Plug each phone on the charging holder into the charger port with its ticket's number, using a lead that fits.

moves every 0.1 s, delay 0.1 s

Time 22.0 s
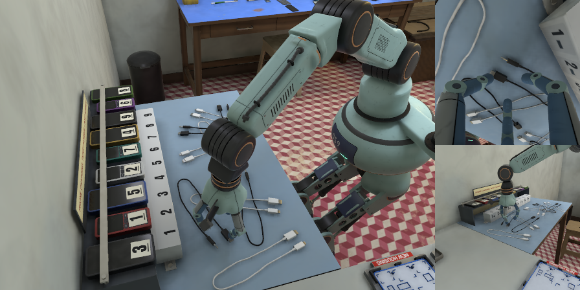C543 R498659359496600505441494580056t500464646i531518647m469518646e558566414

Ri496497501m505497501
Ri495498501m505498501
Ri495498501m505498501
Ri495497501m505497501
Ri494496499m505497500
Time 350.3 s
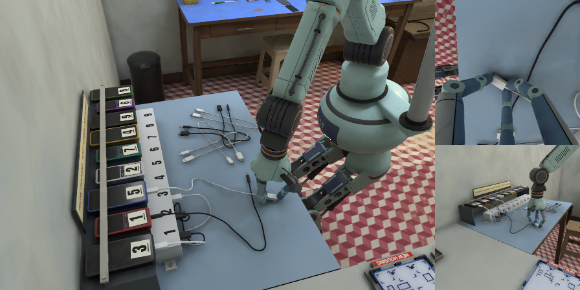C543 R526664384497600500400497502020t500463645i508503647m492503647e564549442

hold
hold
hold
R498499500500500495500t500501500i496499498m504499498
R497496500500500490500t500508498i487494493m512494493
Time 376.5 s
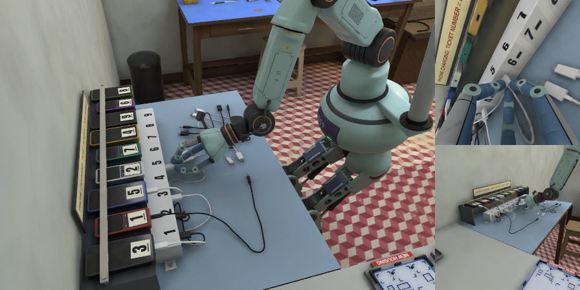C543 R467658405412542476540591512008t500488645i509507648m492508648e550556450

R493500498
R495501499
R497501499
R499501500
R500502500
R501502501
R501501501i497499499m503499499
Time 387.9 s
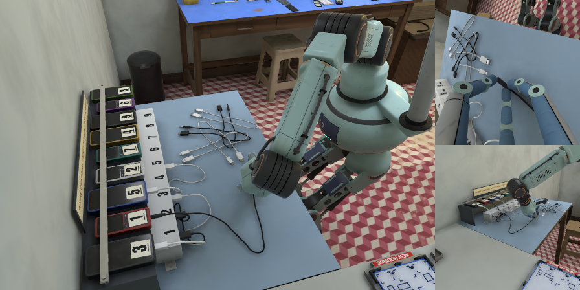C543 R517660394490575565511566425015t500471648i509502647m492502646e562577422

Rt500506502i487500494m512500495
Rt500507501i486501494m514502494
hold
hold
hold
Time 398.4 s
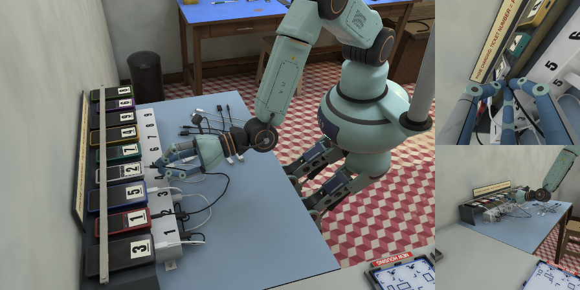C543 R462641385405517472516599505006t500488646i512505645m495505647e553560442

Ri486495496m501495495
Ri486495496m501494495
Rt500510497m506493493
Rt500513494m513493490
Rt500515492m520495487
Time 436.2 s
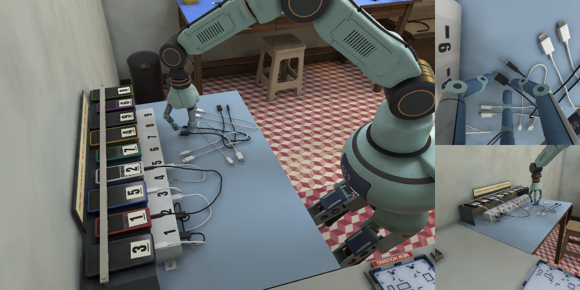C543 R470660449506600500600494507027t500464647i513507647m488507647e542557435

R504507497500515502500
R503505498499509502500
R501501500
hold
hold
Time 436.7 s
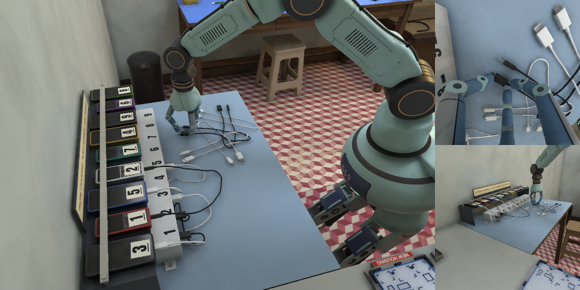C543 R471662449504600499600496493026t500464647i512507646m488507647e543556435

R501497500501497498500
R501495500501495497500
hold
R500499500
hold
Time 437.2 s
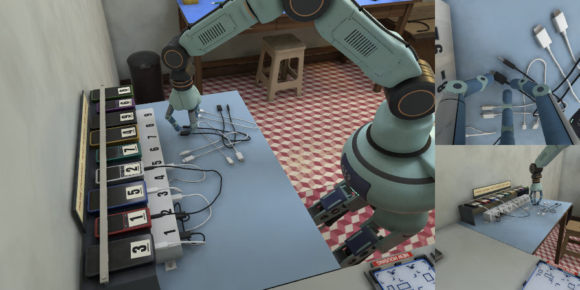C543 R472660449506600500600494498026t500464647i512507646m488507647e542556434

hold
Ri501501500m498501500
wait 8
R501504500500499501500
R501507500500499502500
R501508500500500502500
R500507500
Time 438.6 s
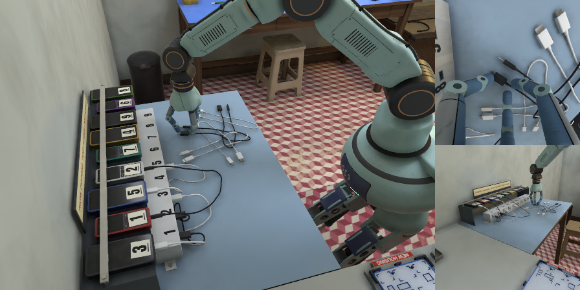C543 R472662449505600500600495498029t500464647i513508646m486508647e543556434

R500506500
R500505500
R500504500t500501499
Rt500502499
hold
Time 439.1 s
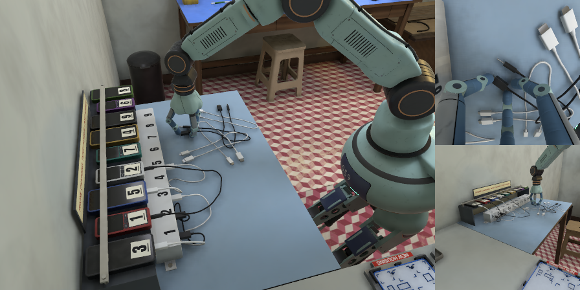C543 R472664449503600500600497498029t500464647i513508646m486508647e542556435

hold
Ri495497500m505497500
Rt500500501
Ri495497500m505497500
Rt500500501i495496499m507497498
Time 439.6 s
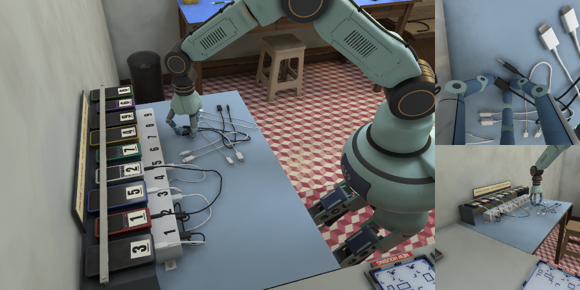C543 R472664449504600500600496498026t500464646i512507648m488507648e542557435

Ri494495498m508496498
Rt500501500
Rt500502499m504496498
Rt500504499
Rt500505498
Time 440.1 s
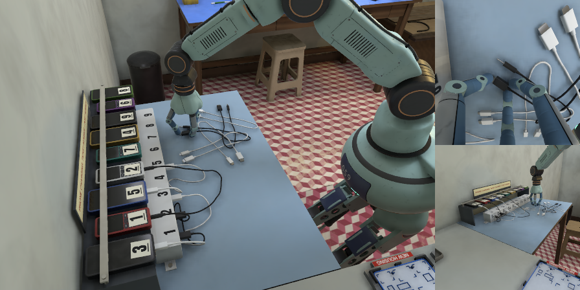C543 R472664449504600500600496498024t500463647i511505648m491506648e542556435

hold
hold
hold
hold
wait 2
R502499500500500505500t500504499i490495494m510495494
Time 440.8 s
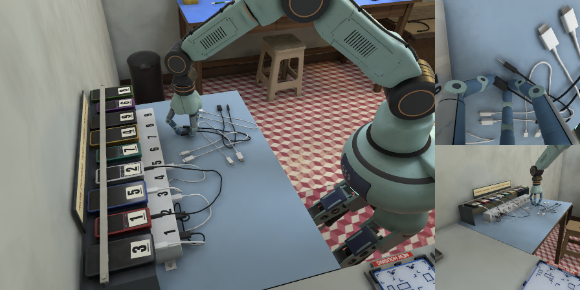C543 R472664449503600500600497498021t500466646i509505648m491505648e542556435

R503496500500500510500t500511497i482490488m518490488
R504493500501500515500t500517495i477487483m523487483
R504493500501500518500
R504494500500500518500i478490485m522491485
R504496500500500518500i481491487m519491488
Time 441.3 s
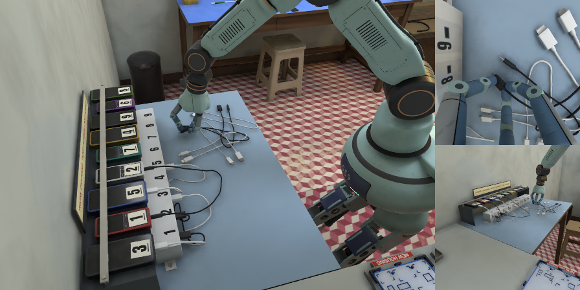C543 R473662448480598500598520498007t500475643i504498644m496498643e550547433

R504497500501500517500t500508497i480493487m519494488
R503498500501500516500t500509497m520494488
R503498502501500511500i478493486
R502498503501500505500t500509497m521493487
Rt500509497i477492485m522493486
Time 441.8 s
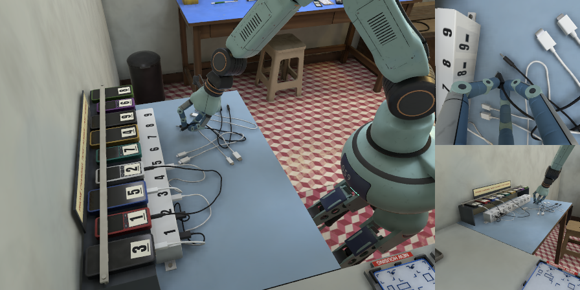C543 R473660449455589501589545499007t500476644i505498645m495497645e558540433

R500499499
R500498499t500510496i476492484m523492485
R500498500
R500498500i475491484
hold
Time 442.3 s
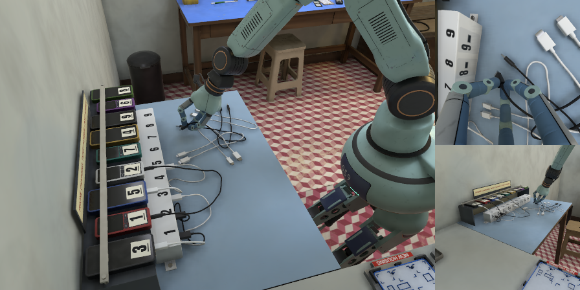C543 R473659449454589501589546499007t500477644i505498646m496497646e558539433

Rt500511496i475491483m524492484
hold
Ri475491482
Rt500506502
hold
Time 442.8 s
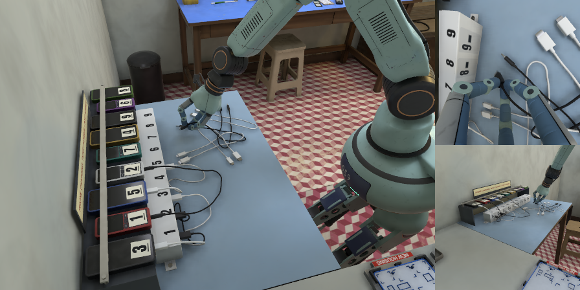C543 R473659449454589501589546499007t500477644i505497647m495497646e559539433

Rt500506501
hold
Rt500506499
Rt500506500
hold
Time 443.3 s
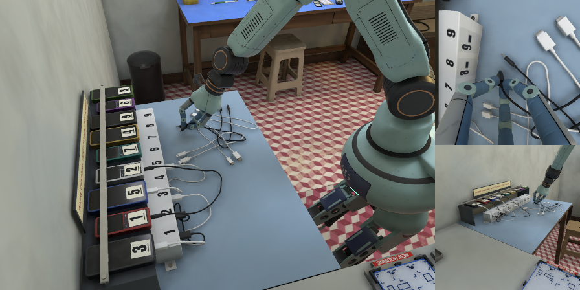C543 R473659449454589501589546499010t500475649i505496646m496495646e559539433

Rt500506500
Rt500506500
hold
Rt500506500
hold
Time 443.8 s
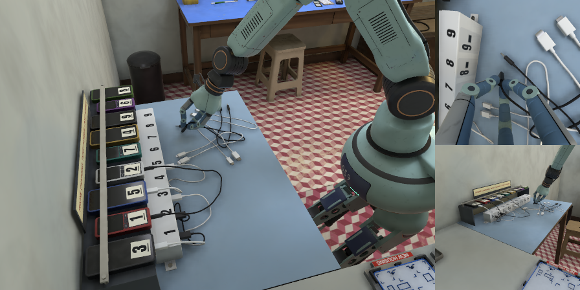C543 R473659449454589501589546499010t500475651i505495646m496495646e559539433

Rt500506500
Rt500515496
Rt500519493
Rt500519493
Rt500519492
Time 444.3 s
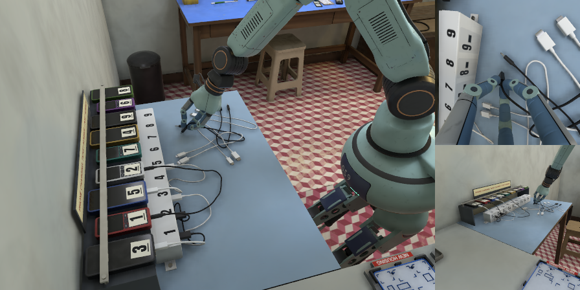C543 R473659449454589501589546499007t500478652i505496647m496496646e559539433

Rt500519492
Rt500520492
Rt500520491
hold
hold
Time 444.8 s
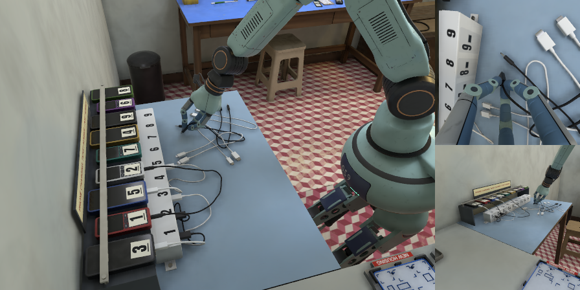C543 R473659449454589501589546499004t500480651i505498647m495498647e559539433

Rt500519491
Rt500519491
hold
Rt500519491
hold
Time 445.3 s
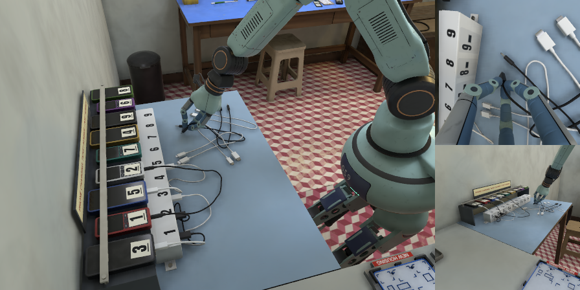C543 R473659449454589501589546499002t500482650i503500647m496499647e559539433

Rt500519490
Rt500519490
hold
hold
Rt500516492
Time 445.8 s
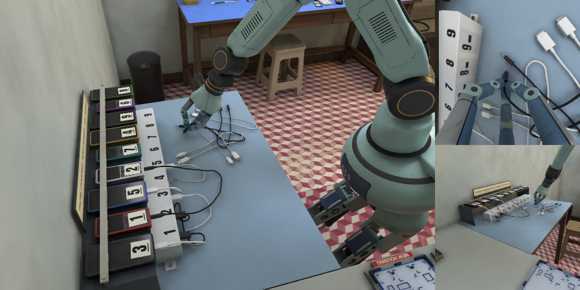C543 R473659449454589501589546499000t500485648i503501647m495499648e559539433

Rt500515493
Rt500515494
Rt500514494
Rt500513495
Rt500514495
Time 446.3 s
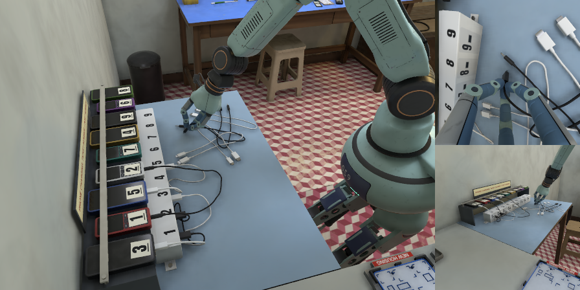C543 R473659449454589501589546499000t500485648i501501646m494498648e559539433

hold
Rt500515494
Rt500517492
Rt500511495i495496497m511500495
Rt500515493i490492493m517497491
